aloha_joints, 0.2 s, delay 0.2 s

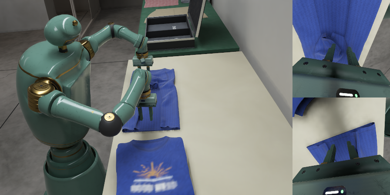R joints 88 19 -75 102 123 -128 36, 479 -42 66, 1 -1 -100, -100 0 -1, 36. L joints 117 80 -105 128 124 -106 -10, 403 355 85, 1 1 -100, -100 1 -1, 36. Torso joints 218. Base. Camera 752 -1191 864, -19 84 -50, 98 17 -9
[2.049, 1.402, -1.834, 2.234, 2.160, -1.848, -0.174, 0.33, 1.539, 0.326, -1.317, 1.784, 2.139, -2.239, 0.627, 0.33, 0.218, 0.000, 0.000, 0.000]

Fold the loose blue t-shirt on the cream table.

[2.024, 1.188, -1.787, 2.141, 2.193, -1.824, -0.282, 0.36, 1.588, 0.351, -1.372, 1.847, 2.154, -2.181, 0.840, 0.36, 0.218, 0.000, 0.000, 0.000]
